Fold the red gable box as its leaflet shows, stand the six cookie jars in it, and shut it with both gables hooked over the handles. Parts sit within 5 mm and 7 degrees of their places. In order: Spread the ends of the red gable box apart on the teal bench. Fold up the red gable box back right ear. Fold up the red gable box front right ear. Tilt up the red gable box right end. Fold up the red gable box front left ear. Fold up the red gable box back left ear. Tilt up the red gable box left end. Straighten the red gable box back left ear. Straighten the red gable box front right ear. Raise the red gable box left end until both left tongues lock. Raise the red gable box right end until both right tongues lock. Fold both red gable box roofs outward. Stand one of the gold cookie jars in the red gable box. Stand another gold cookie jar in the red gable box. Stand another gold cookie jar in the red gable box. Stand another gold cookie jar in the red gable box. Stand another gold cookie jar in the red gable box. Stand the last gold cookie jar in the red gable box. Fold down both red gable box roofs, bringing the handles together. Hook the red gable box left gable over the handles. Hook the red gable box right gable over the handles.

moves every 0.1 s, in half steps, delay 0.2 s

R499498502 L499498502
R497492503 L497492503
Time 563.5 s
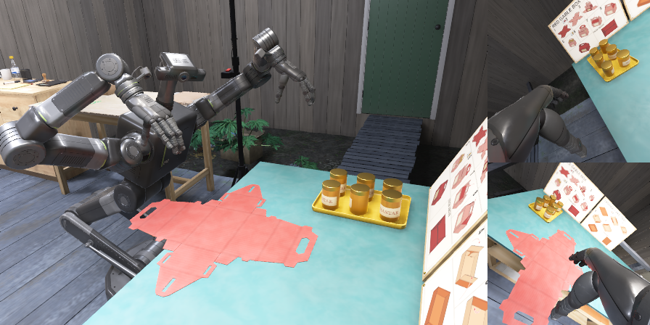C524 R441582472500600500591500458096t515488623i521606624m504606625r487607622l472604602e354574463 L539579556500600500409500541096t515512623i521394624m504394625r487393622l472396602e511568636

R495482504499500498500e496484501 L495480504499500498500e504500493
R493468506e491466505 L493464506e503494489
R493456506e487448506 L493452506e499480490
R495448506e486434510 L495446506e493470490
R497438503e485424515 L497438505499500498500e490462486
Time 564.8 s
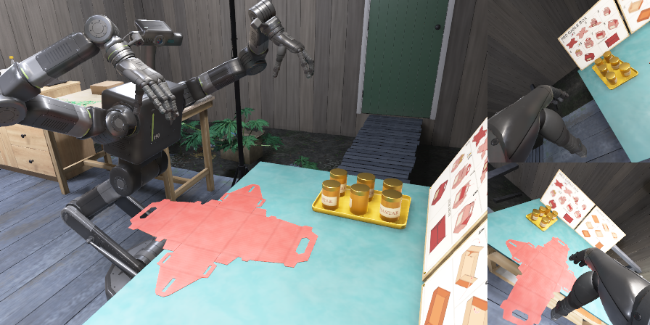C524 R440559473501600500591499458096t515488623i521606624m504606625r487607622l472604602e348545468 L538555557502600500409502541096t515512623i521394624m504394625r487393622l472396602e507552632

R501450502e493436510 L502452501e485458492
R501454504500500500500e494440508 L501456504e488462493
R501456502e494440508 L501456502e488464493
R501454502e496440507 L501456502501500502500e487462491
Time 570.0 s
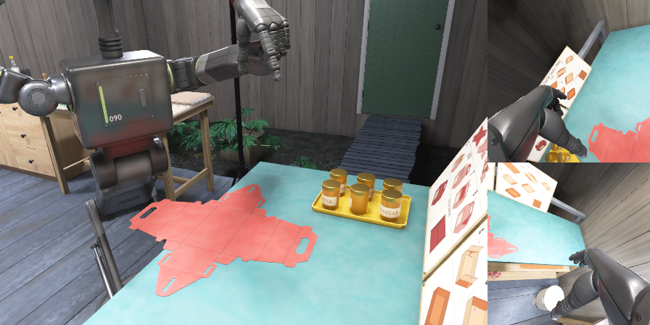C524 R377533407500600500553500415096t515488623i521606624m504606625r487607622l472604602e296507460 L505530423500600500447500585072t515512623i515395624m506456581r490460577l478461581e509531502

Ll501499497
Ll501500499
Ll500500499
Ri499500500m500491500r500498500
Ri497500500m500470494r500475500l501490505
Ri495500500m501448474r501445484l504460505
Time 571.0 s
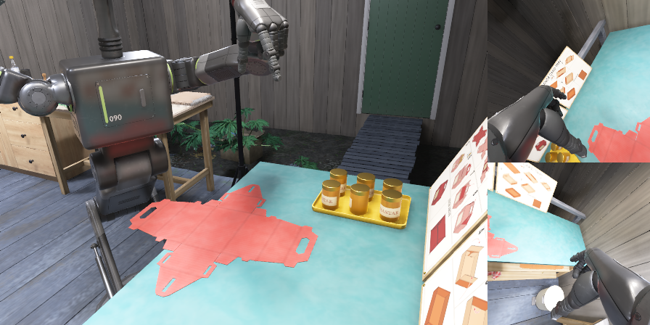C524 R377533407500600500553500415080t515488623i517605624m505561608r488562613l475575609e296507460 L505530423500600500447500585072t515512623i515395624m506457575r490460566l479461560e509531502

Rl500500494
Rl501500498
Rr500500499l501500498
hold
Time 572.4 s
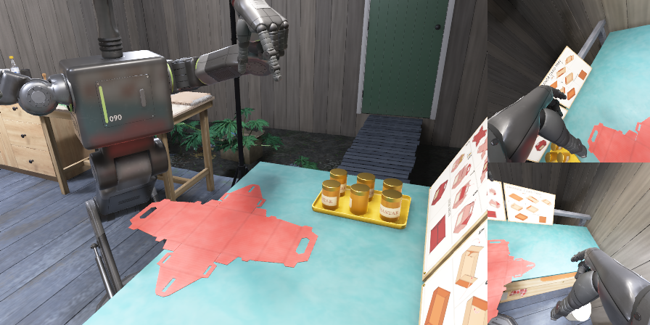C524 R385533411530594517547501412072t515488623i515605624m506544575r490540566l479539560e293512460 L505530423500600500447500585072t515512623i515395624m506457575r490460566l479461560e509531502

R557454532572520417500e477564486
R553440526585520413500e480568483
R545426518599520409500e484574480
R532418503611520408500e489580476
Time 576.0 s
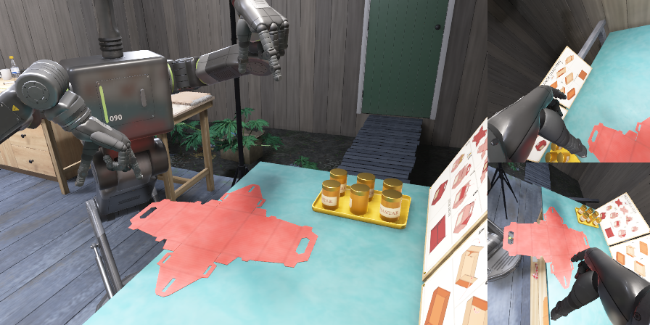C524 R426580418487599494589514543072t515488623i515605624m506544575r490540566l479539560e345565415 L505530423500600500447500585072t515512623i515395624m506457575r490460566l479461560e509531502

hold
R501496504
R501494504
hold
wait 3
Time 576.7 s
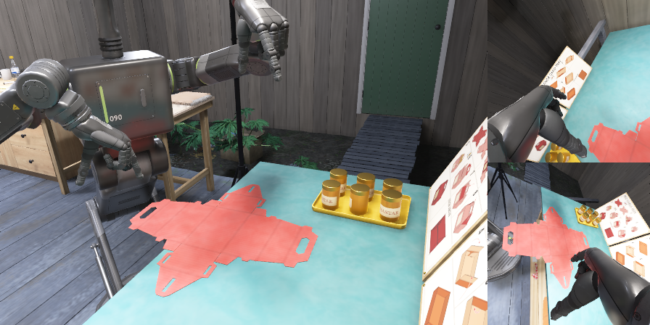C524 R426579418487599494589514543072t515488623i515605624m506544575r490540566l479539560e345565415 L505530423500600500447500585072t515512623i515395624m506457575r490460566l479461560e509531502

hold
R508520506t500503501i500492502 L500536537502510499500t500497501i500508502e534532530
R517542508t500508502i500486502 L502576572504520501500t500492502i500514502e567556566
R526556509t500511501i500484497 L505608598505526503500t500489501i500516497e583582593
R528556511t500512500i500488493 L506608602505528503500t500488500i500512493
R526554509t500509498i500490486 L502606599505528503500t500491498i500510486
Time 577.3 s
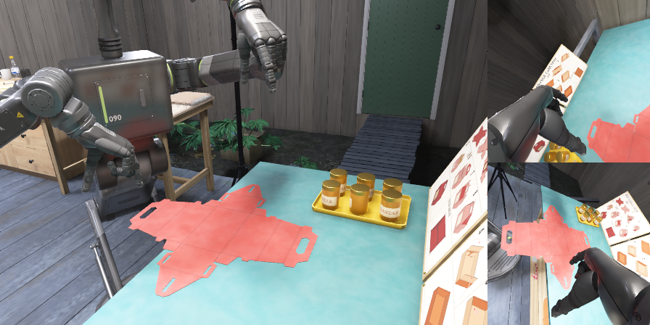C524 R427584418487599494589514543061t515493625i515594626m506544575r490540566l479539560e346566415 L505538431500600502454499589060t515507625i515406626m506457575r490460566l479461560e515536508

R521558508t500509493i501489486 L499608598507528502500t500491493i501511486
R521556507t500511485i501490490 L499608596507528502500t500489485i501510490
R523558506t500510484i501491496 L500608596507528502500t500490484i501509496
R523558506t501511489i501497499 L500610596507528502500t501489489i501503499
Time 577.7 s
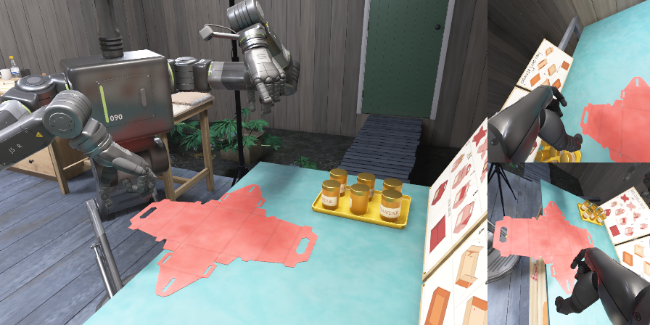C524 R432595420487599494589514543038t516508620i516577610m506544575r490540566l479539560e347572416 L505559449500600505470495595037t516492620i516423610m506457575r490460566l479461560e527552526

R521558507499500498500t500507497 L502612593507526502500t500493497
R519558507t500504500i501494498m500500498r500500499l500501498 L500614587504526501500t500496500i501506498m500500499r500500499l500500499
R516558506t500500499i500498500m500500499r499500500l500501499 L501614583504524501500t500500499i500502500m499500500r500499500l501500500
R514558504t501503499r500500501 L499620577504524501500t501497499r500500501
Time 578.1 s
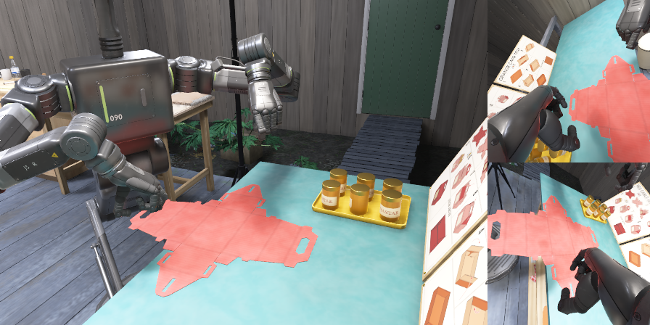C524 R437607421487599494589514543023t516520607i517572607m506544575r490540566l479539560e350577418 L506581467500600509487491599023t516480607i517428607m506457574r490460566l479461560e531564549

R512560505m500500501r500500501l500500501 L499622569505522503500r500500501
R511558503t500501499i500498499e504520507 L499626561505520503500t500499499i500502499m501500500
R509560504t500507498i501491497m500500498r500500497l500500498 L499630554504520501500t500493498i501509497m501500497r500500497l500500498
R509560502t500501500i500501500m500499500r500500499l501500500 L500634550504518501500t500499500i500499500m501500500r500500499l499500500
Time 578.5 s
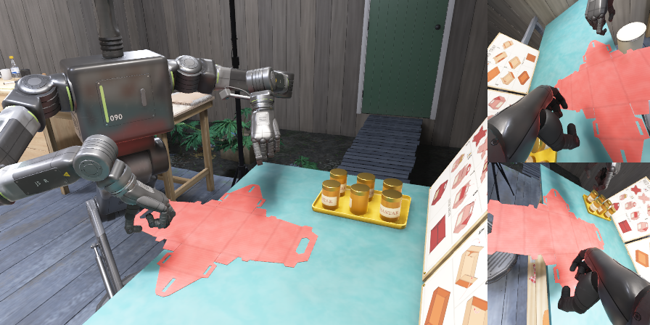C524 R440618422487599494589514543019t517523607i517570607m506544574r490540566l478539560e351583420 L506604481501599511503489599019t517477607i517430607m506457574r490460566l479461560e529567571

R507558502m500500501 L498624544502516501500m500500501
R504538501i499505502r500500501 L498584530502510499500i499495502r500500501l500500501
Rr500500501 Lr500500501
L498502501
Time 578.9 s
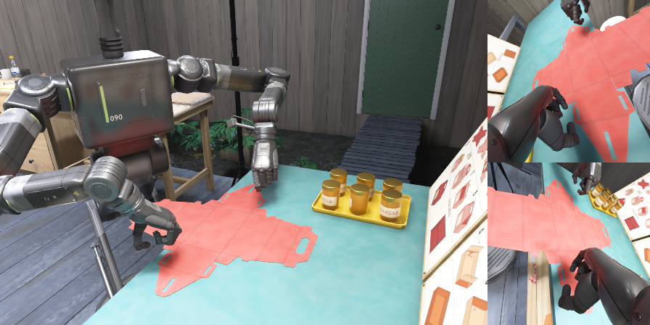C524 R442628422487599494589514543016t517525606i517569607m506543574r490540565l479539559e352587421 L506626490501599514513486598016t517475606i517431607m507457574r490460565l478461559e525567582

R498498501 L498498501500500500500
L498498501
hold
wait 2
R496498499 L496494499
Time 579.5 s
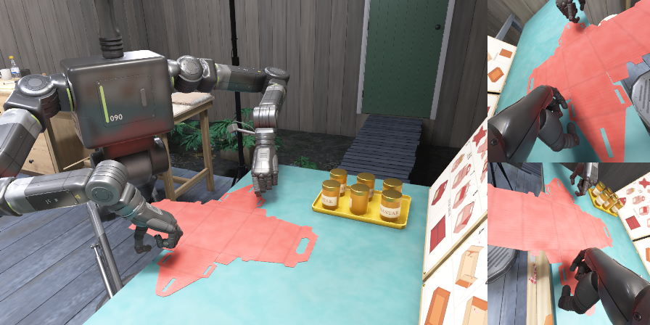C524 R442631422488599494589514543018t517524606i517570608m506544575r490540566l479539560e352588422 L506631491502599514515486598018t517476606i517430608m506457574r490460566l479461560e525568583

hold
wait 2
R495522497 L495522497
R491542496 L493544496
R491546498 L493550496500502500500
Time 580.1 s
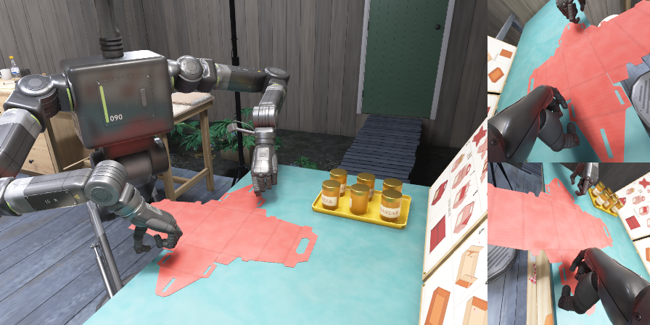C524 R442631422488599494589514543018t517524606i517570608m506544575r490540566l479539560e352588422 L506630491502599514515486598018t517476606i517430608m506457574r490460566l479461560e525568583

R496532499 L495532497
R498522501 L498522501
R498520501 L499518502
R496516501
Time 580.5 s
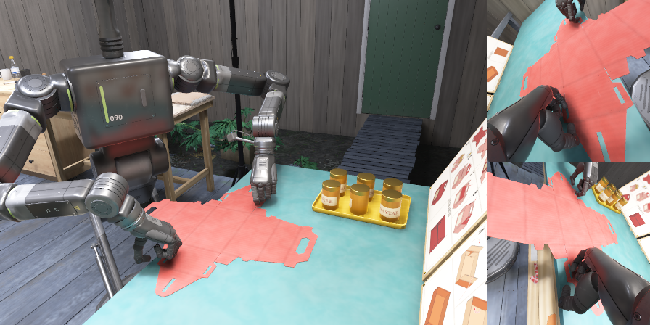C524 R441638421488599494589514543018t517524606i517570608m506544575r490540566l479539560e351591423 L505638490502599514516486598018t517476606i517430608m506457574r490460566l479461560e525571582

L497514505
Ri499502503 Li499498503
Ri499503503 Li499497504
Ri499504504
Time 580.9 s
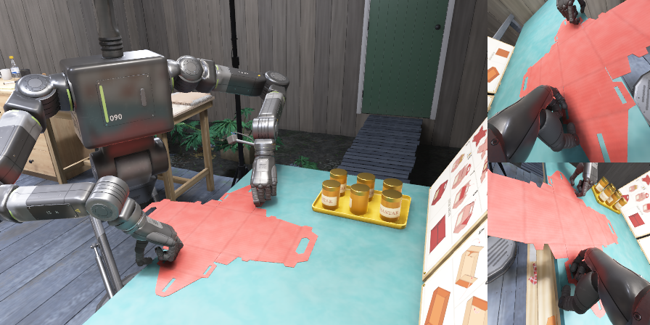C524 R442639422489599494589513543017t517524606i517568605m506544575r490540566l479539560e351591424 L505639490502599512516488598017t517476606i517432605m506457574r490460566l479461560e525572582

L501512504i499496505
R494512500501502504500i499504505 L506512498504504501500
R494512500501506504500i499505505 L514514490504508501500i499495505
R494512502499510504500 L525514478504510499500i498494505
R494514502499514504500 L534512467506514498500i498492506
R496514501499518504500i499505504 L544512458506516498500i497490506
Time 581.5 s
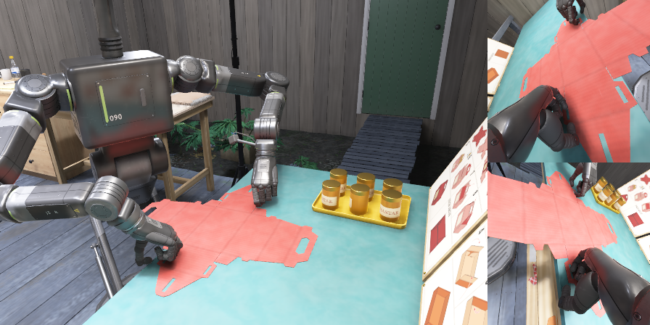C524 R441639422489599494590512542017t517524606i517568606m506544575r490540566l479539560e351592424 L505639489502599511518488598016t517476606i518433606m506457574r490460566l479461560e525572581

R498514499501520504500 L547512453504520499500i497489506
R498514501501522502500i498506504 L550512448504520499500i497487506
R498514501499522502500i498506505 L549514446504520499500i497486506
R499514502499522504500 L547514447504520499500i497485506
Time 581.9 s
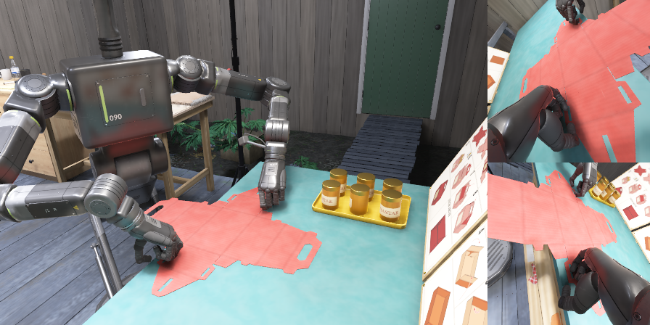C524 R441639422488599495593512534018t517524606i517569607m506544575r490540566l479539560e349592424 L511639483503599512527488596015t517476606i518435606m506457574r490460566l479461560e525576575

R501514502499522504500i498507505 L543514448504522499500i497486506
R503516503501522504500 L543514446503522497500i497486506e501516431
R503516503501518504500 L535516455504516499500i497486505
L521516473504508499500i497486505
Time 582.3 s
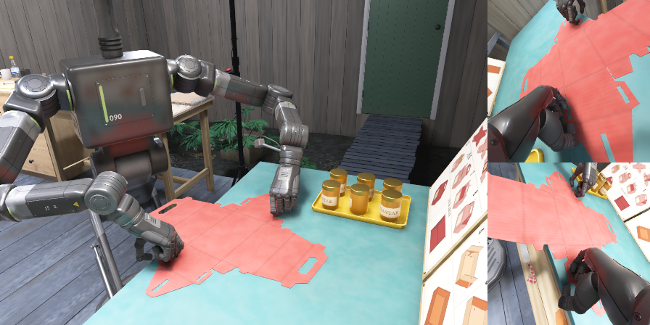C524 R442638423488599497598512519018t517524606i517569607m506544575r490540566l479539560e348593425 L520638473505599511542488590017t517476606i517432607m506457574r490460566l479461560e526581564

Ri498508504 Li497486505
Ri498509504 Li497485505
hold
R498512499i498509504 L501512498
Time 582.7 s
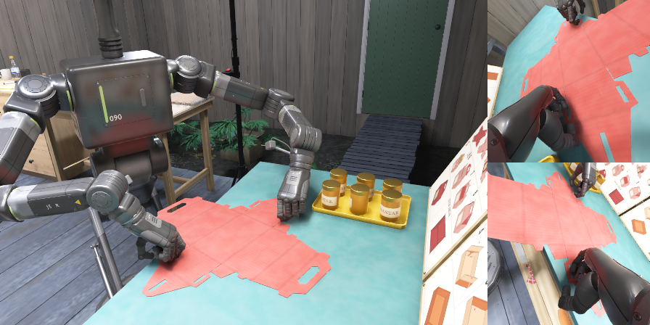C524 R442638424488599498599512511017t517524606i517569607m506544575r490540566l479539560e348594425 L525638467506599510548489587017t517476606i517431607m506457574r490460566l479461560e526582557

R498496499i498510504 L503496497
R501478498499498504500 L501478496
R521466492497488497500 L487468491504502499500i497488504
R541462484493476490500i500501500 L470466490503506497500i499497501
R556474478491468484500i501494497 L455474488501510498500i501510497
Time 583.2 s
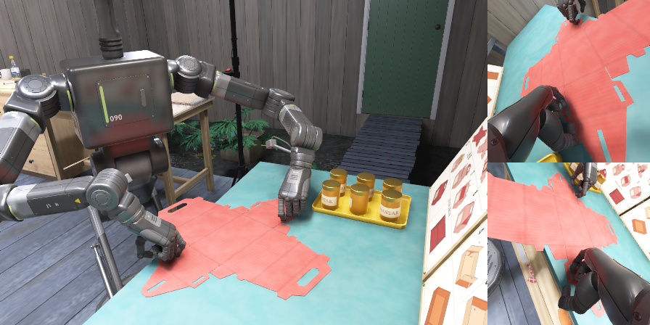C524 R442638424487599499599513511020t517524606i516573609m506544575r490540566l479539560e348593425 L525638467506599511548488587020t517476606i516425610m506457574r490460566l479461560e526581557

R562486476491464482500i501492497 L446486486500514500500i502512496
R564496475490464480500 L443496483500514500500i502510496
R565496473490462480500 L443500481500514500500
R563498474490464480500i500499499 L443500483500514500500
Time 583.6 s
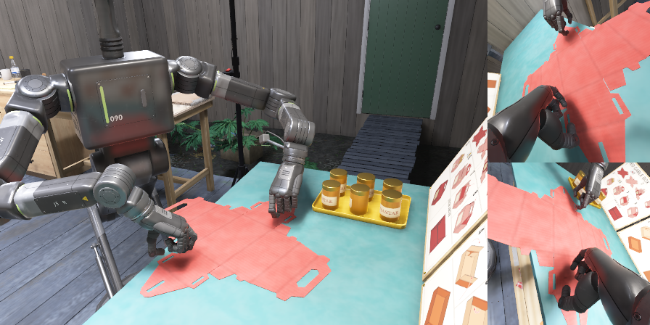C524 R452632420496600492596506529020t517523606i516573609m506544575r490540566l479539560e356592424 L519633464507599512553486584020t517477606i516426610m506457574r490460566l479461560e527581554

R563498474490462480500 L443500483500514500500
R563500474490464480500 L443500483500514500500
R565500473490462480500 L441504482500514500500
R563504474490464480500 L447510482500512500500
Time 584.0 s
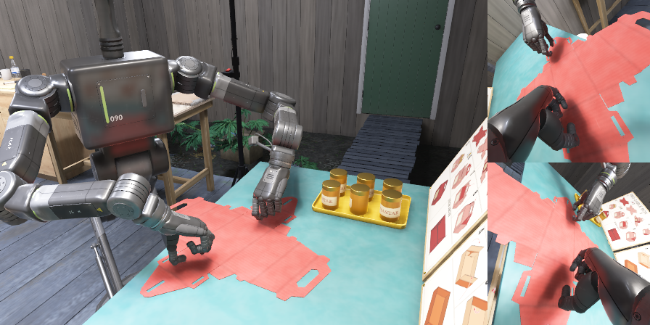C524 R465632414511599488586497551018t517524606i517570608m506544575r490540566l479539560e366591424 L508633461508599511561486578018t517476606i517430608m506457574r490460566l479461560e526583550

R557506475491466482500 L454518484500510500500
R537510483492478488500 L470522490
R515512494 L484526496
R500514500 L496524499
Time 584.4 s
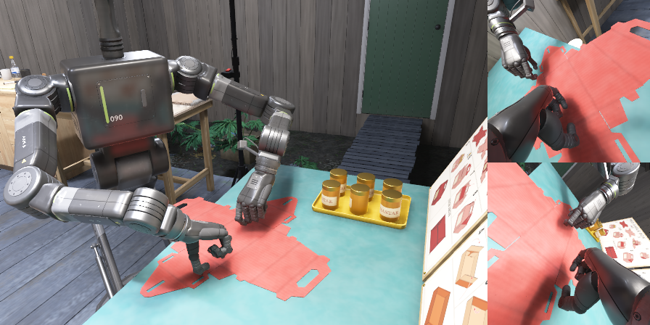C524 R478633409526596487571490570018t517524606i517570608m506544575r490540566l479539560e381590427 L499635457509599510567486573018t517476606i517430608m506457574r490460566l479461560e524586544

R496512501 L498522501
L499518502
R498504501
Li499497504
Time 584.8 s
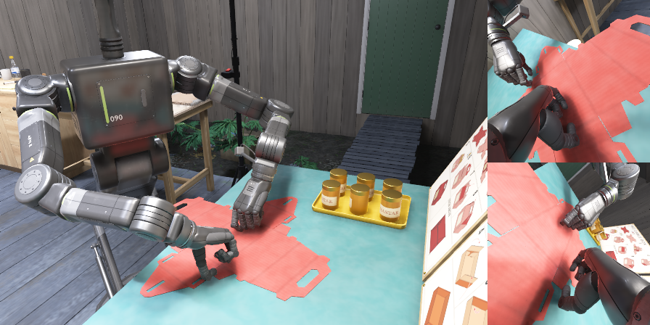C524 R481636408529595486567490573018t517524606i517570608m506544575r490540566l479539560e384590429 L497639456509599509567487573017t517476606i517432606m506457574r490460566l479461560e523588543

R500500500 Li499496504
Li498495505
R498500499 Li498494505
R497506497500502500500 L502514506i498494506
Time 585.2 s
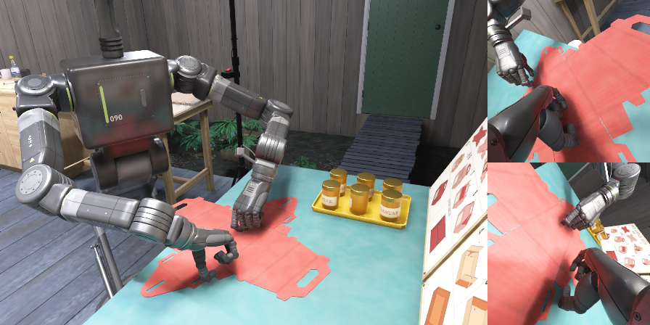C524 R480636408529595486567490573018t517524606i517570608m506544575r490540566l479539560e384590429 L497639456508599509567488573016t517476606i518433605m506457574r490460566l479461560e522588543

R494512493 Li498493506
R494514493500504500500
R497510497 Li498492506
R502504501 Li498491506
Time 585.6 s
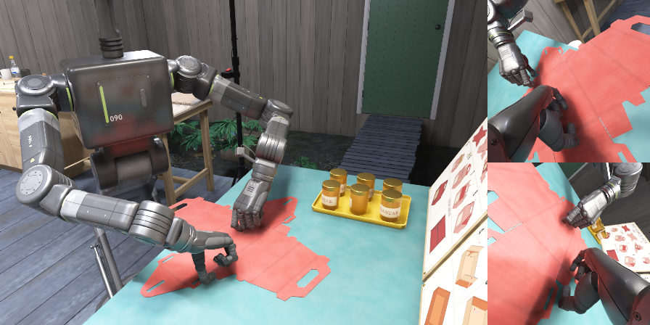C524 R480638408529595486568490573018t517524606i517570608m506544575r490540566l479539560e384591429 L497639456508599508568488573017t517476606i517433606m506457574r490460566l479461560e522588543

R506502507
R509502510 L501518504i498490505
R509498508
R506492507e499492496 Li498489505
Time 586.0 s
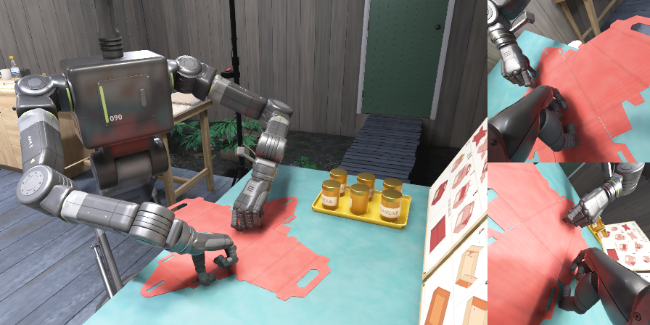C524 R480639408529595485569490572018t516524606i517570608m506544575r490540566l479539560e384591429 L497638456508599508568488573017t517476606i517432607m506457574r490460566l479461560e522588543

R506484507 Li498489506
R506478507t501502500 Li497488506
R509476508
R510476512t501503499 Li497487506
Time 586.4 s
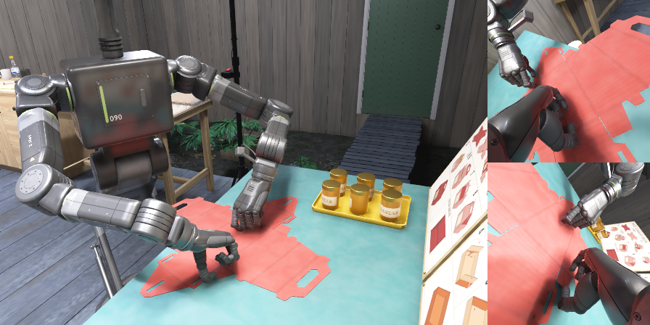C524 R481638409529595485569490572020t517522607i517570608m506544575r490540566l479539560e384590429 L497638456508599508568488573017t517476606i517432607m506457574r490460566l479461560e523588543

R514478513
R515480516t500504498 Li497486506
R518484520t501505498
R521488521
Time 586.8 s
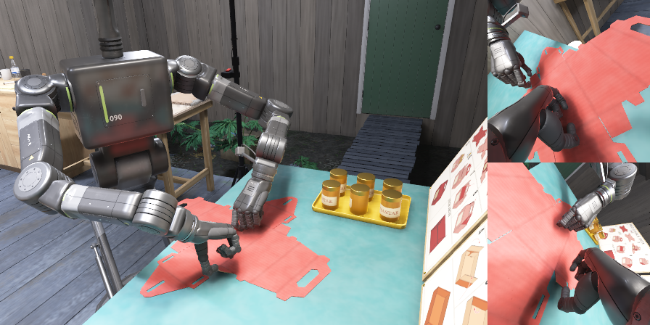C524 R482633410529595485569490572020t517522607i517570608m506544575r490540566l479539560e384589428 L497638456508599508568488573017t517476606i517432607m506457574r490460566l479461560e523588543

R521494521 Li497485505
R518500520
R515502516
R515506516t501500501 Li497486505
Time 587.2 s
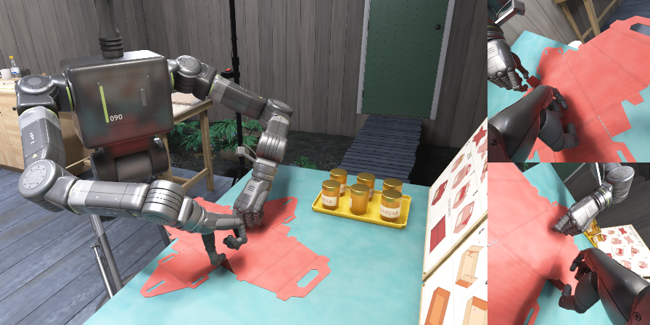C524 R486630414529595485569490572016t516526605i517570608m506544575r490540566l479539560e386588428 L497638456508599508568489573017t517476606i517431607m506457574r490460566l479461560e523588544

R515510515t501499502
R515520515t501498502 Li497486505
R513526511t501497502
R512526511
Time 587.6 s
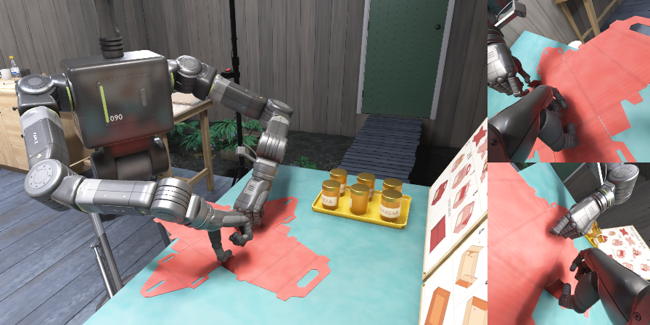C524 R489631417529595485569490572015t517527605i517570608m506544575r490540566l479539560e389588430 L497638456508599508568489573018t517476606i517430607m506457574r490460566l479461560e523588544

R511524509t500498500 Li497485505
R508522506t499498500
R506518505
hold
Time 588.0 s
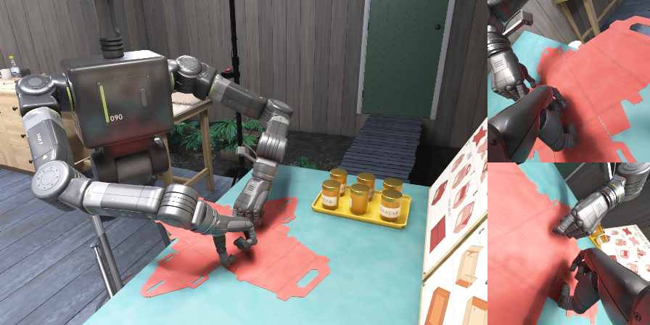C524 R491636419529595485569490572018t518524607i517570608m506544575r490540566l479539560e391590432 L497638456508599508568489573018t517476606i517430607m506457574r490460566l479461560e523588544

R498496499 Li497485506
R494474493
R490450488
R487434483t500501500
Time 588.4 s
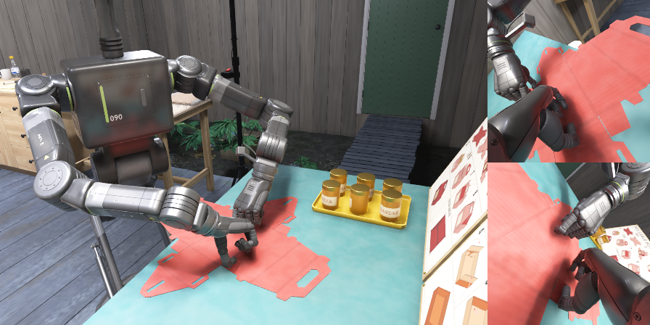C524 R492637420529595485569490572019t517523607i517570608m506544575r490540566l479539560e391591433 L497638456508599508568489573018t517476606i517430607m506457574r490460566l479461560e523588544

R463444488505500503500e467478472
R425468499511498509500
R394490514517498516500
R382502525520498519500
